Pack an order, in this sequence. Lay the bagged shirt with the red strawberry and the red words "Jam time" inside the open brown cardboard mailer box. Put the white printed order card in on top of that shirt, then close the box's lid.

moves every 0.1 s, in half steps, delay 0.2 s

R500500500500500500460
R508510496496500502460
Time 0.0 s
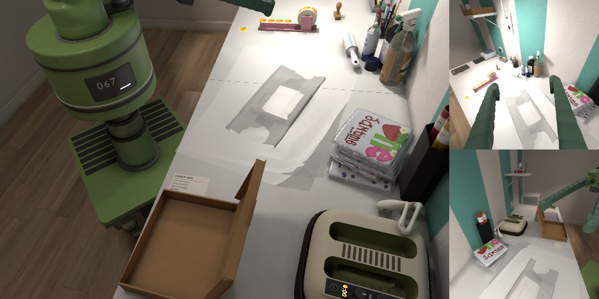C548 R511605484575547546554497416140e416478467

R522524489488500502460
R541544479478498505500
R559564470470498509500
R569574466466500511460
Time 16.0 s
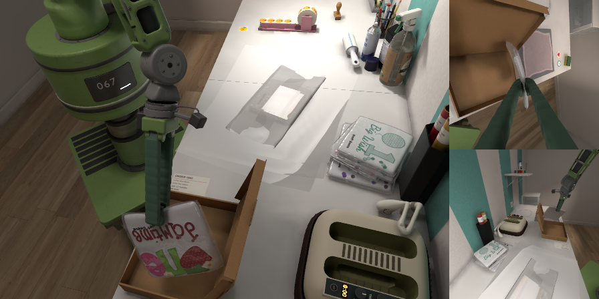C548 R447657344484582445477443421003e431506428

hold
hold
hold
hold
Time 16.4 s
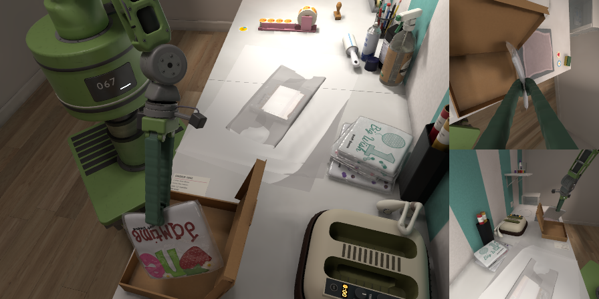C548 R447657344484582445477443421003e431506428

hold
hold
hold
hold
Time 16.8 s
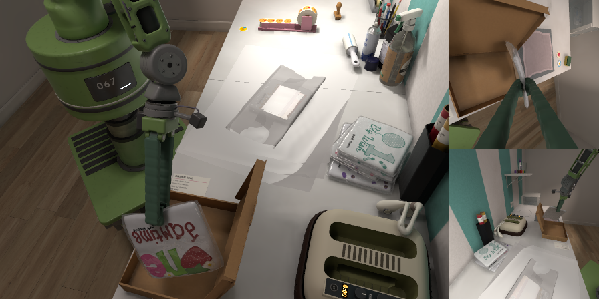C548 R447657344484582445477443421003e431506428

hold
hold
hold
hold
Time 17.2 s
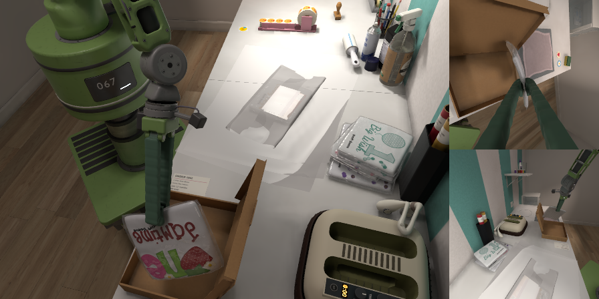C548 R447657344484582445477443421003e431506428

hold
hold
hold
hold
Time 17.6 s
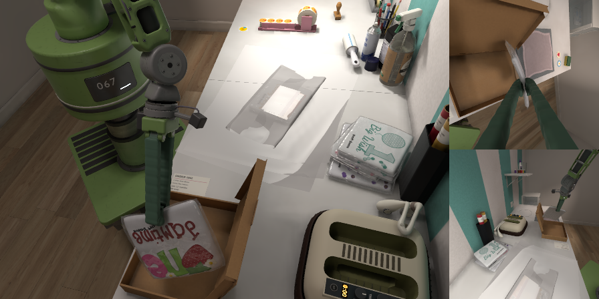C548 R447657344484582445477443421003e431506428

hold
hold
hold
hold
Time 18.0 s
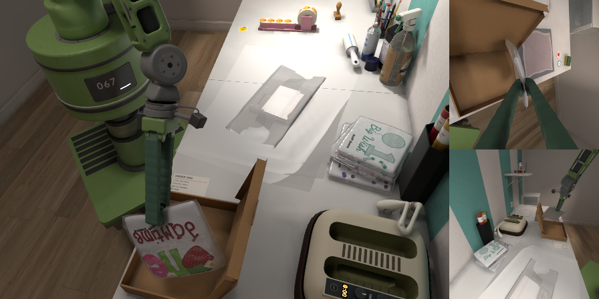C548 R447657344484582445477443421003e431506428

hold
hold
hold
hold
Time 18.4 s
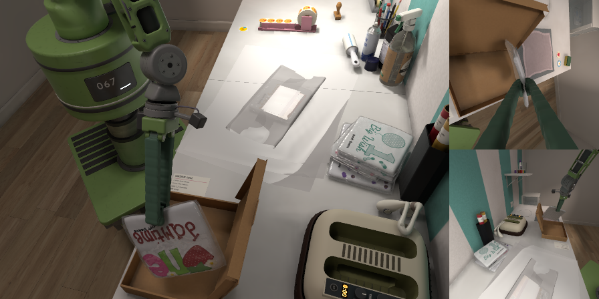C548 R447657344484582445477443421003e431506428

hold
hold
hold
hold
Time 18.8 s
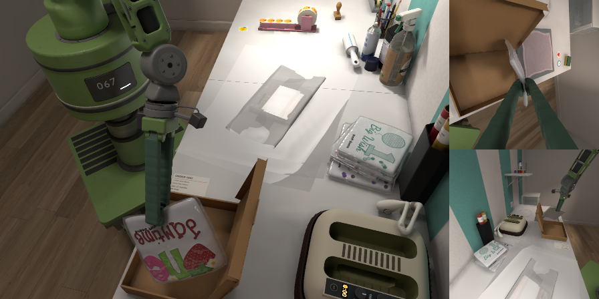C548 R447657344484582445477443421003e431506428

hold
hold
hold
hold
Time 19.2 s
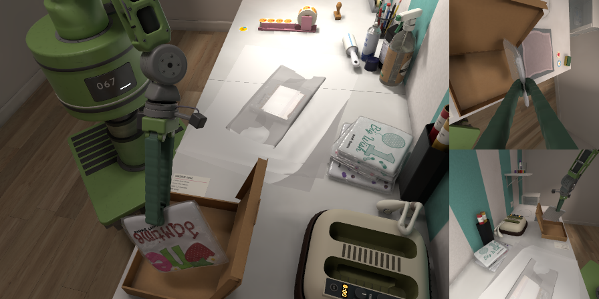C548 R447657344484582445477443421003e431506428

hold
hold
hold
hold
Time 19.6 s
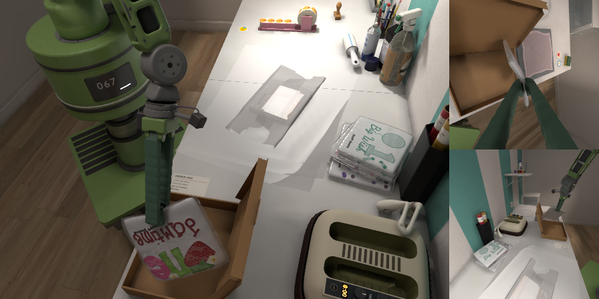C548 R447657344484582445477443421003e431506428

hold
hold
hold
hold
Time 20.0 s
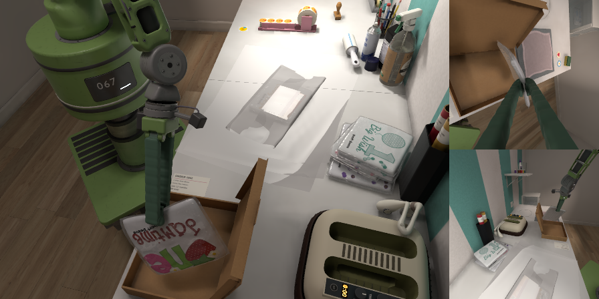C548 R447657344484582445477443421003e431506428

hold
hold
hold
hold
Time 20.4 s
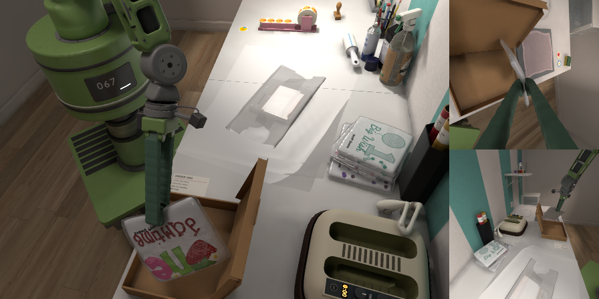C548 R447657344484582445477443421003e431506428

hold
hold
hold
hold
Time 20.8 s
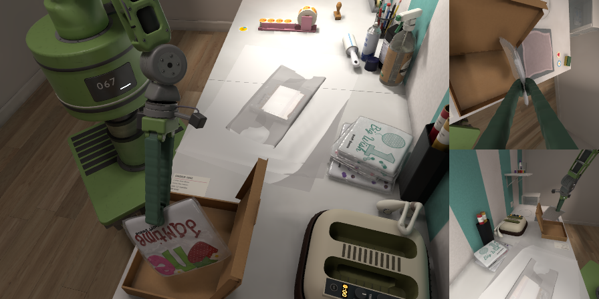C548 R447657344484582445477443421002e431506428

hold
hold
hold
hold
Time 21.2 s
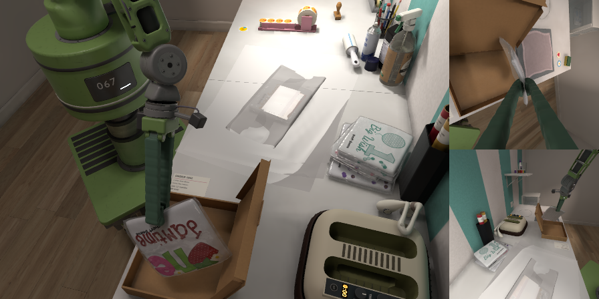C548 R447657344484582445477443421003e431506428

hold
R484528498500508512500
R468556499501514524500
R466572501501518528500
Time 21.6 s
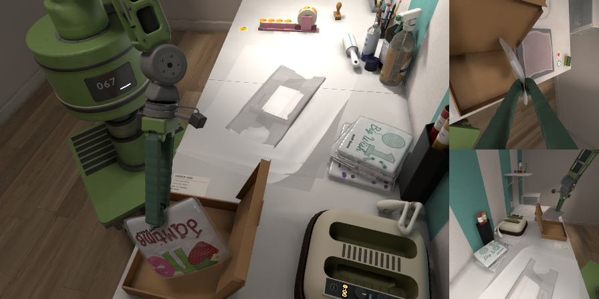C548 R446659344480581445477442422003e432508426

R470568507501518526500
R483564520498514518500
R499560530496508508500
R507558536496506502500
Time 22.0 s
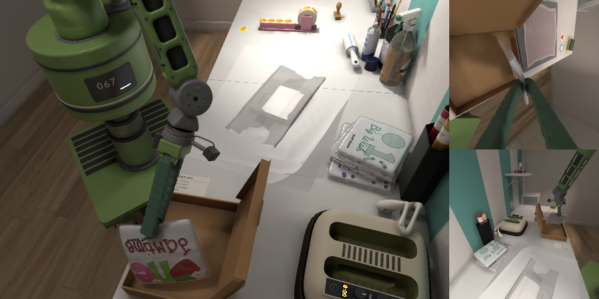C548 R439674346459576450478439424003e443526421

R509556538496506500500
R513556538496506498500
R515556538498508496500
R515554536498510492500
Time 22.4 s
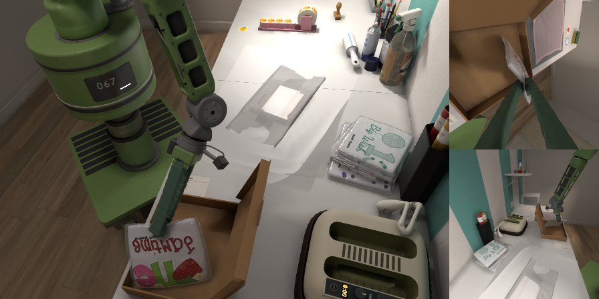C548 R441685353456574450476436427003e449534421

R515552532500512490500
R519552530500514488500
R521552527500516486500
R521546521498516484500
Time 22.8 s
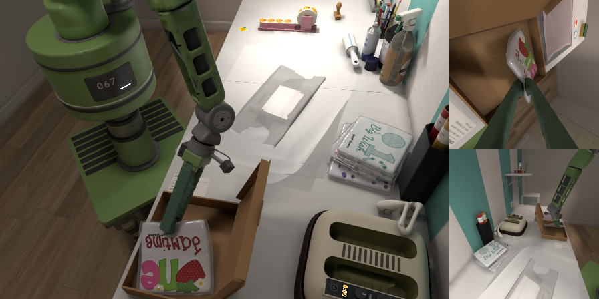C548 R445698361456576453465437431002e456545423

R520538513498514482500
R520534509498512482500
R518532508498512484500
R512522506500508490500
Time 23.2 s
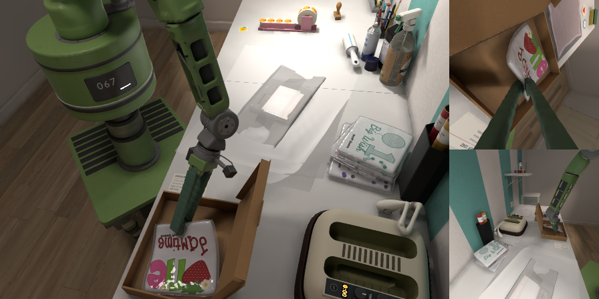C548 R449707365460580456450441437002e458550423

hold
R500500500
R500498500500498498500
hold
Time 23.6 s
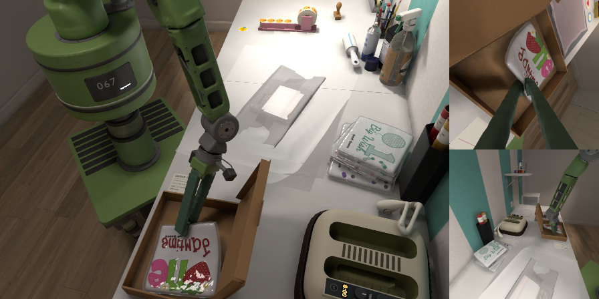C548 R451710366461582457446443439002e458552422

hold
hold
hold
hold
hold
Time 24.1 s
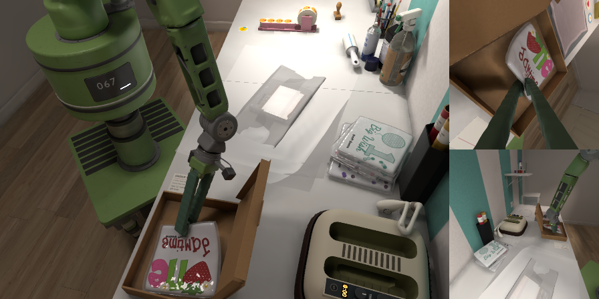C548 R451710366462582457446443438002e458551422

hold
hold
hold
hold
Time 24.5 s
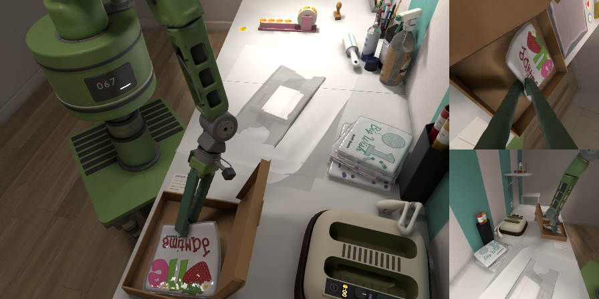C548 R451710366462582457446443438002e458551422

hold
hold
hold
hold
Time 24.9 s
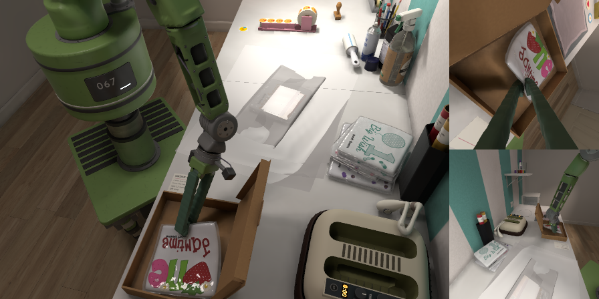C548 R451710366462582457446443438002e458551422

hold
hold
hold
hold
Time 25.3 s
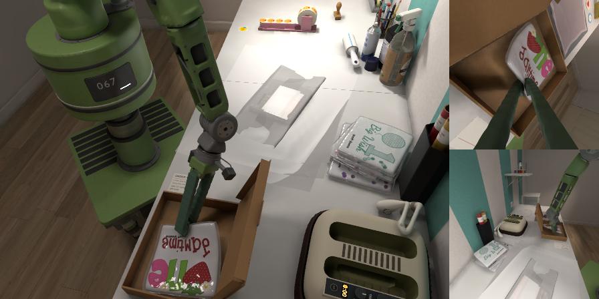C548 R451710366462582457446443438002e458551422

hold
hold
hold
hold
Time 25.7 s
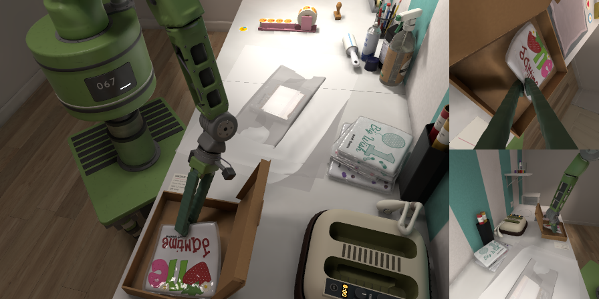C548 R451710366462582457446443438002e458551422

hold
hold
hold
hold
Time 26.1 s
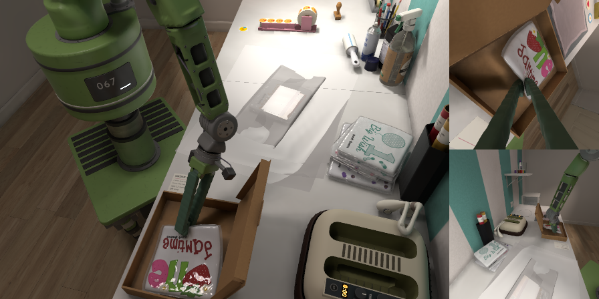C548 R451710366462582457446443438002e458551422

hold
hold
hold
hold
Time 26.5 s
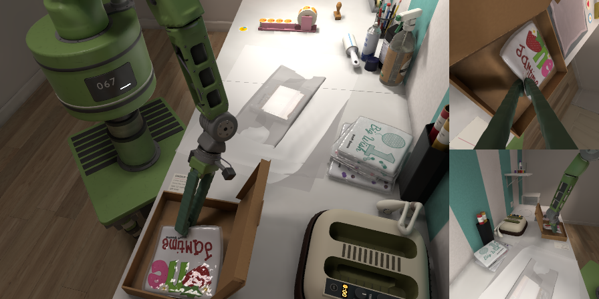C548 R451710366462582457446443438002e458551422

hold
hold
hold
hold
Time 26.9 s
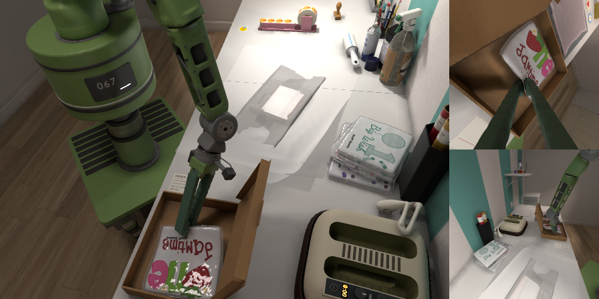C548 R451710366462582457446443438001e458551422

hold
hold
R500506500500500500526
R500510500
